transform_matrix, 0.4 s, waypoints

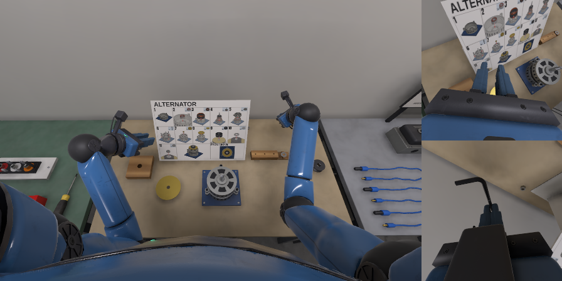R 672 -271 179, 60 6 -80, -56 75 -36, 4. L 456 262 267, 61 -37 -70, -53 -85 -1, 20. Base. Camera 99 5 849, 53 4 -84, 8 -100 0
right matrix: -0.577 -0.559 0.595 0.672 -0.662 0.747 0.059 -0.271 -0.478 -0.360 -0.801 0.179; gripper: 0.004
left matrix: 0.594 -0.529 0.606 0.456 -0.376 -0.849 -0.373 0.262 0.711 -0.006 -0.703 0.267; gripper: 0.020
base: 0.000 0.000 0.000

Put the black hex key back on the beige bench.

right matrix: -0.809 -0.281 0.516 0.699 -0.288 0.955 0.069 -0.355 -0.513 -0.093 -0.854 0.076; gripper: 0.000
